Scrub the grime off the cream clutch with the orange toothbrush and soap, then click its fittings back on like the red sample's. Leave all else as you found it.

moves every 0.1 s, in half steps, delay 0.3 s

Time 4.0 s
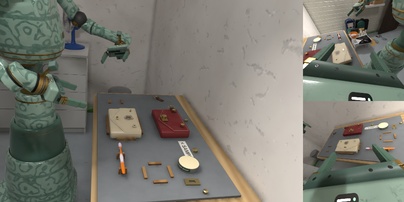C524 R446596456575542551550514415110e340551452 L461592565485531406406526523110e400555631

hold
R500480500
R500450500
R500428500
R500418500
R500420500
R500428500
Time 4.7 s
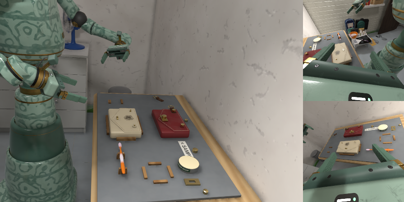C524 R446589456575542551550514415110e339549451 L461592565485531406406526523110e400555631

R501450502
R501478502
hold
hold
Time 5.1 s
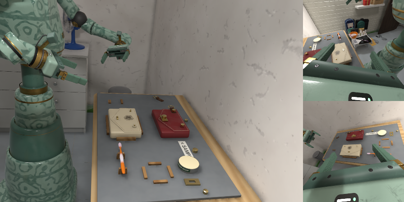C524 R446573456575542551550514415110e336544447 L461592565485531406406526523110e400555631

B500499501
B499494504
B499485509
B498476515
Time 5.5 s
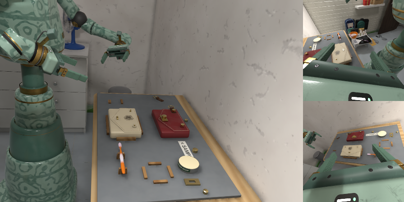C524 R446572456575542551550514415110e335543447 L461592564485531406406526523110e400555631

B497468520
B497462523
B497459525
B497459525
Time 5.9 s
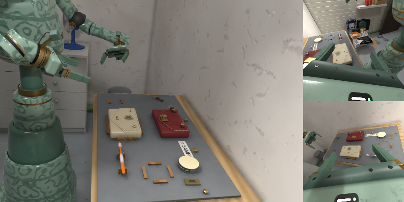C524 R450572451573542554553514416110e338543440 L461592560489531406406526520110e399555626

B497462524
B498467521
B498474516
B499483511
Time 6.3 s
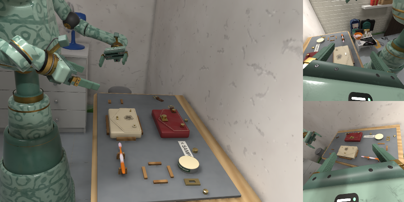C524 R459572440569542559559514421110e348543421 L461592549496531405404526513110e394555611

hold
hold
hold
hold
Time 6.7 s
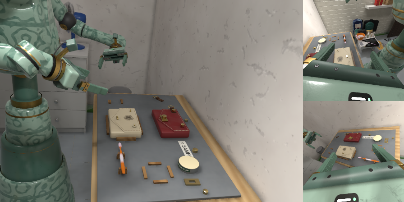C524 R464572434566542562563514423110e355543409 L462592543500531405404526509110e392555600

hold
hold
hold
hold
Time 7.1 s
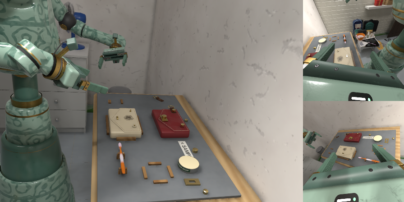C524 R464572435566542562563514423110e356543409 L462592544500531405404526509110e392555600

hold
hold
hold
R500502500
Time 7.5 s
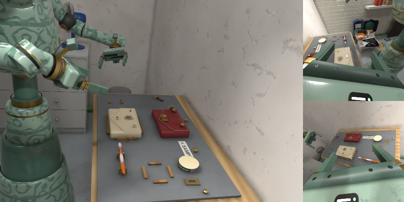C524 R464572435566542562563514423110e356543409 L462592544500531405404526509110e392555600

R500506500e500500494 L500498500e499506503
R500510500e499502492 L500498500e497512505
R500514500e499508492 Le496516508
R500518500e500512494 Le494518508
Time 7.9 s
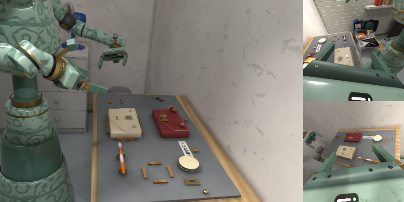C524 R464572435566542562563514423110e356543409 L462592544500531405404526509110e392555600

R498522501e500514494 Le495520510
R498526501e500518494 Le495524510
R500528500e501522496 Le495528510
R500532500e501526496 L500498500e495532512
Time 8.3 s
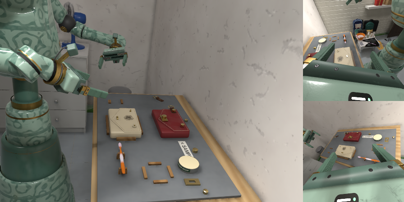C524 R464575435566542562563514423110e356544407 L462592544500531405404526509110e392558602

R500536500e501530497 Le496534514
R500538500e501532497 Le498536513
R500540500e501532497 Le498536513
R499542498e502534499 Le500538513
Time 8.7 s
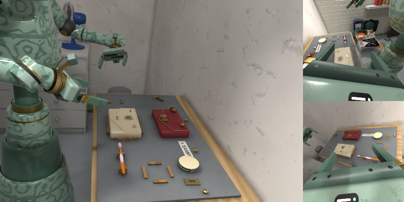C524 R464583435566542562563514423110e356549406 L462592544500532405404526509110e391564604

R500544500e502534499 Le500538513
R500544500e502534499 Le502536512
R500544500e503534501 Le504536511
R498544501e501534502 Le504536511
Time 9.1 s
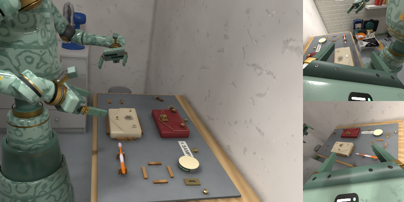C524 R464592434567542562563514423110e356556406 L462592544500532405404526509110e390572607

R498544501e501534502 L500498500e506536511
R500544500e503534501 Le507536510
R500542500e503534501 Le507536510
R500540500e503532501 Le507536510
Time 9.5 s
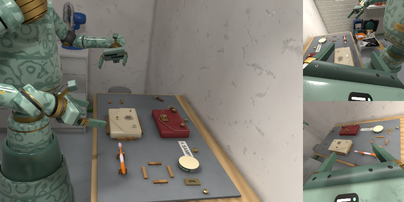C524 R464602435566542562563514423110e356564406 L462592544500532405404526509110e391580610

R500538500e501532502 Le509536510
R500536500e501530504 Le511536509
R498532501e501530504 L500500500e511536509
R498528501e501526502 Le511534507
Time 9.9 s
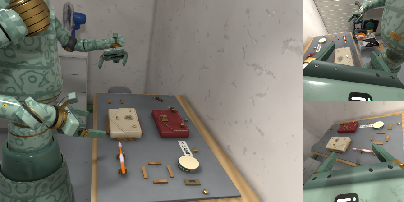C524 R464611435567542562563514423110e357571406 L462592544500531405404526509110e392588612

R500526500e503522501 L500500500e510528505
R499522498e503518501 Le508520504
R499518498e503514501 Le506516504
R500514500
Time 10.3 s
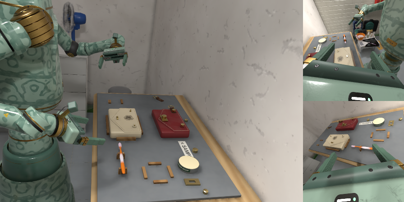C524 R464618435566542562563514423110e357577407 L462592544500531405404526509110e395595614

R500510500e502506499 L500502500e503510501
hold
hold
hold
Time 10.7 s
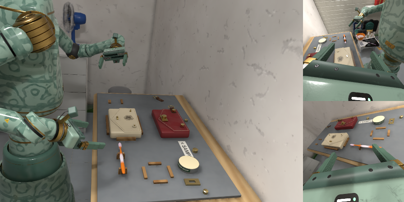C524 R464621435567542562563514423110e357580407 L462592544500531405404526509110e396599615

hold
R501502502
R503502510502498499500
R509500522506494498500
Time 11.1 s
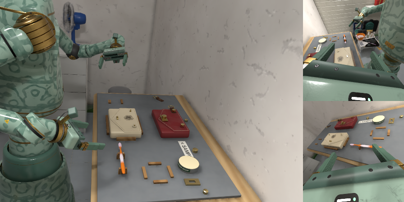C524 R464622434567542562563514423110e357580407 L462592544500531405404526509110e396600615

R515500539510490497500
R521500558511486496500
R526496576513482496500
R529492590517478495500
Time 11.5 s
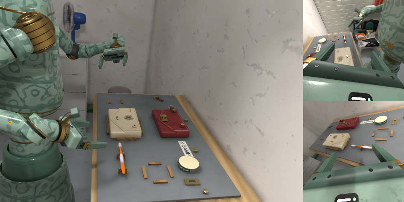C524 R465622437566540564564515425110e359582407 L462592544500531405404526509110e396600615

R527488603518474492500
R522482615517468493500
R516476623514462491500
R509472627513458489500
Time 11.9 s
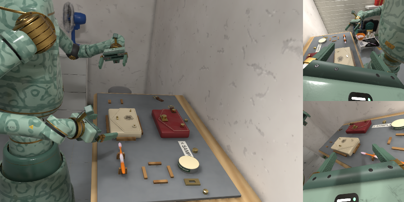C524 R471621455556529578576520438110e368590405 L462592544500531405404526509110e396600615

R500472624510456491500e612536489
R488472621505454490500e622524488
R480478609498454488500e625512491
R471486593494454487500e626500493
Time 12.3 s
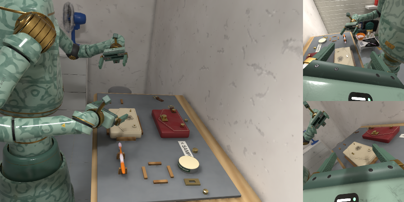C524 R475616482533517593591520464110e387600403 L462592544500531405404526509110e396600615

R467496575488454487500e627486491
R469508554481458485500e623470492
R474520531474462485500e615454491
R482532508470466484500e604442490
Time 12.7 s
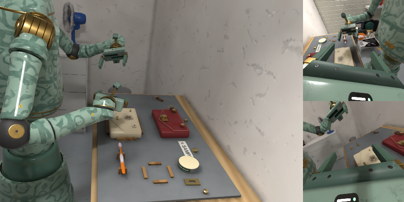C524 R470612504502517599599511496110e413604401 L462592544500531405404526509110e396600615

R493540485465472484500e593434487
R508544466464478484500e579426483
R519546448462484487500e565422481
R527544435462490487500e548420480
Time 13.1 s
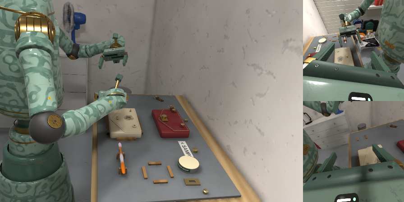C524 R466616510481534592598503520110e437595398 L462592544500531405404526509110e396599615

R536538423462496487500e533422479
R541530418465502488500e521426479
R540526416470506491500e510432478
R540520416472506492500e502440479
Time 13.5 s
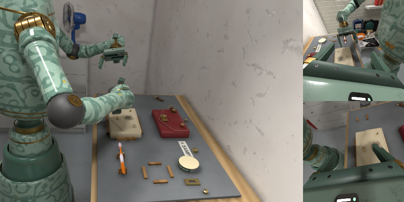C524 R470627498476563574595500531110e451579394 L462592544500531405404526509110e396600615

R535514419475508493500e496448480
R531510425479510494500e490458482
R525506433482510495500e486464481
R520504443486508496500e488472487
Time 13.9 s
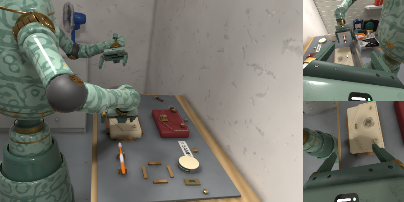C524 R479632480483579559596501527110e454564390 L462592544500531405404526509110e396600615

R515502455489508497500e488480489
R511502467491506499500e491488492
R507502481495504497500e494490494
R502500493
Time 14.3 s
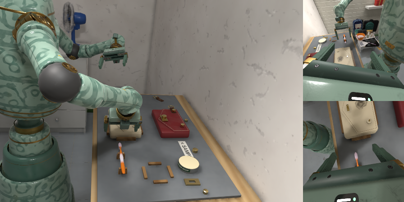C524 R484633466489586550598500520110e451556386 L462592544500531405404526509110e396600615

R499498498
hold
hold
R500516500500500500460
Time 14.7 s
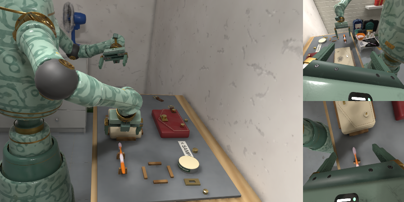C524 R485634463492587548598500518110e450554385 L462592544500531405404526509110e396600615

R500530500498500501460
R498526501498500501460
R498512501500500500473
R499504498
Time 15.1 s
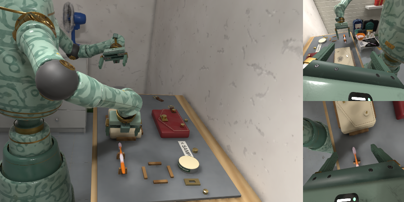C524 R485636463492587548598500518086e450554385 L462592544500531405404526509110e396600615

hold
hold
hold
R498498501
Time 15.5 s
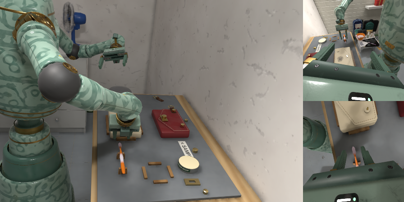C524 R485639463491588547598500518044e451556386 L462592544500531405404526509110e396600615

hold
hold
hold
R497516499500498500484
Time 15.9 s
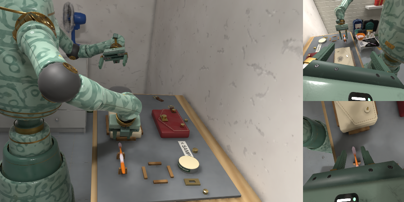C524 R485639463491588547598500518044e451556386 L462592544500531405404526509110e396600615

R495532497
R495538497
R497536497500498500500
R497528499
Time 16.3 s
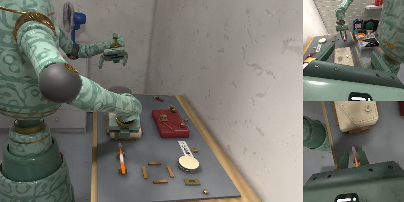C524 R485641463491588547598500518028e451557386 L462592544500531405404526509110e396600615

R498518501
R500510500
hold
hold
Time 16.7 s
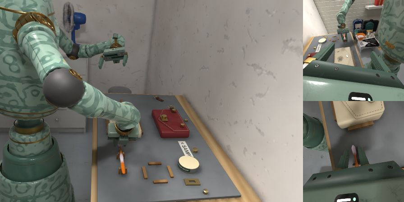C524 R484648462490588547598500519028e453560388 L462592544500531405404526509110e396600615

R498500501500500500472
hold
hold
hold
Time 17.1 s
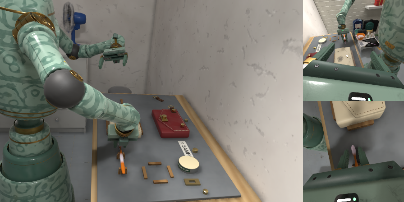C524 R484649462490588547598500519027e453561388 L462592544500531405404526509110e396600615

hold
hold
R518472496500508500500
R539446492500516500500
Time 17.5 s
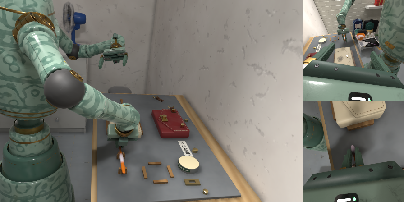C524 R484649462490588547598500519011e453561388 L462592544500531405404526509110e396600615

R563444486500524500500
R581456483500530500500
R592468479500534500500
R592478479500534500500
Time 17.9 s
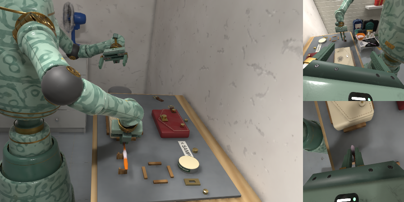C524 R490642461494588548599500512011e452558387 L462592544500531405404526509110e396600615

R594484480499534498500
R593490481499534498500
R596494478499536498500
R596498478499534498500
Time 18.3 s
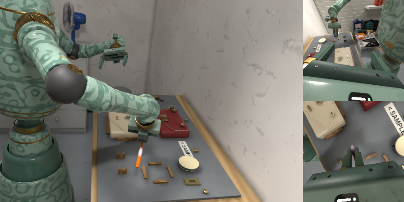C524 R509636456505587548599501487011e454558388 L462592544500531405404526509110e396600615

R598504477499534498500e534514533
R596510478499534498500
R594516478497532499500
R584522480497528499500
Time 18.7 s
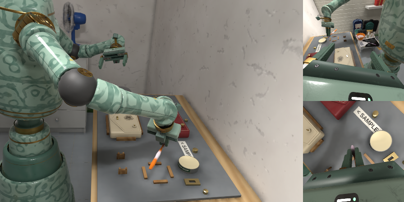C524 R530635452517587546593501463011e460561393 L462592544500531405404526509110e396600615

R564532484497520499500
R543536489499510498500
R521526493
R506514498
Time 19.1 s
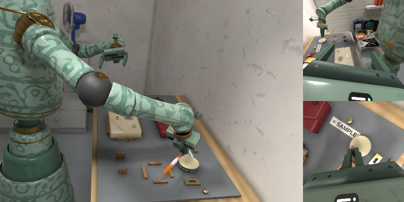C524 R547638448526588541583501445011e468565403 L462592544500531405404526509110e396600615

R498506501497500499500
hold
hold
hold
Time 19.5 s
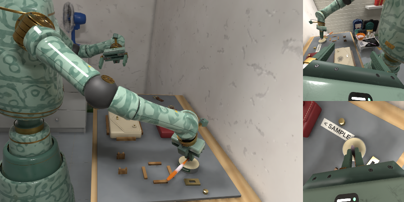C524 R553643446528587540581501441011e471569409 L462592544500531405404526509110e396600615

hold
hold
R497508497
R496518495
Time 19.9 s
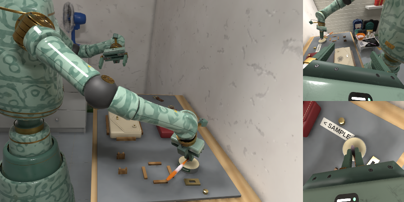C524 R553644446528588539581500441011e471569409 L462592544500531405404526509110e396600615

R497518497
R497512499
hold
hold
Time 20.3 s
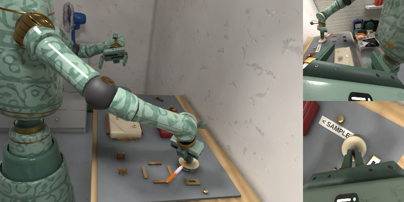C524 R552646445528588539581500441011e471570409 L462592544500531405404526509110e396600615

R499504498
hold
hold
R508504498
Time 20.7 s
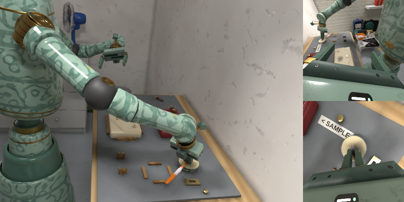C524 R552647445529587539581500441011e471571409 L462592544500531405404526509110e396600615

R516504497
R520504504
R516504512
R508504518
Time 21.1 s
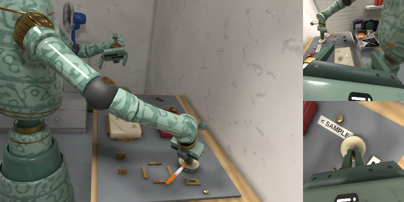C524 R553647445528588539581500441011e472571410 L462592544500531405404526509110e396600615

R502504520
R492504519
R484504516
R479504507
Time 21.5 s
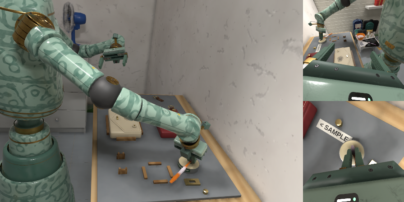C524 R556647447529588539581500441011e474572414 L462592544500531405404526509110e396600615

R479504498
R482504489
R488504481
R495504478
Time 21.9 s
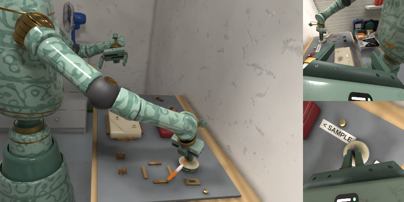C524 R554647450529587539581500441011e473571412 L462592544500531405404526509110e396600615

R504504480
R514504485
R518504492
R518504503
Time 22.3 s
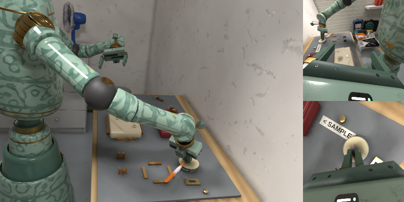C524 R552647447529587539581500441011e471571409 L462592544500531405404526509110e396600615

R516504510
R510504518
R502504520
R499504515
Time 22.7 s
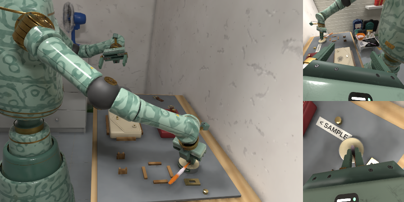C524 R555647445528588539581500441011e473572413 L462592544500531405404526509110e396600615

hold
hold
hold
R481474519
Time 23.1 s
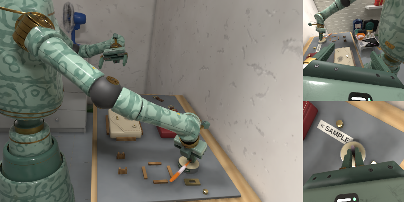C524 R556647448529588539581500441011e474572415 L462592544500531405404526509110e396600615

R461448536500498500500
R441440550500496500500
R426450564
R419464570503496501500
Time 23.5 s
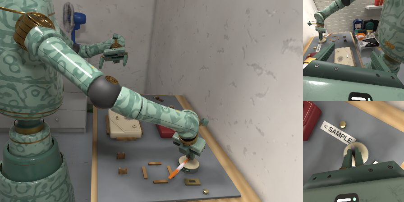C524 R554643451529588539581500441011e473571413 L462592544500531405404526509110e396600615

R416472573503496501500
R413480576500496500500
R413484576500494500500
R414488574
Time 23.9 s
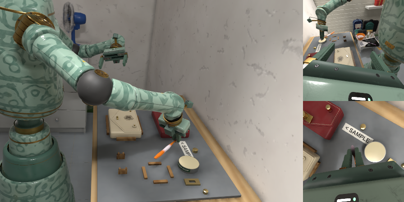C524 R539634464528587540582500443011e468564402 L462592544500531405404526509110e396600615

R414492574501496502500
R415496575501496502500e511506515
R415500575500496500500
R414504574500496500500
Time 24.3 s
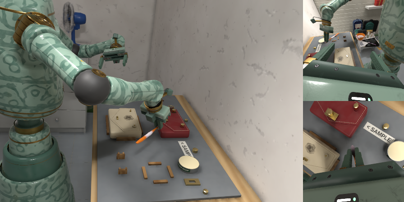C524 R520631480527588540584499445011e467563400 L462592544499531405404526509110e396600615

R412508574501496502500
R418512572503496501500
R423520567502496499500
R439528551
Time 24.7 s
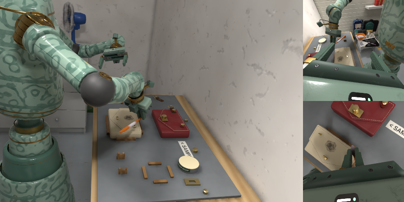C524 R502632497525588541585500448011e470566405 L462592544500531405404526509110e396599615

R457534535500498500500
R476526518e505516522
R494512506
R500504500
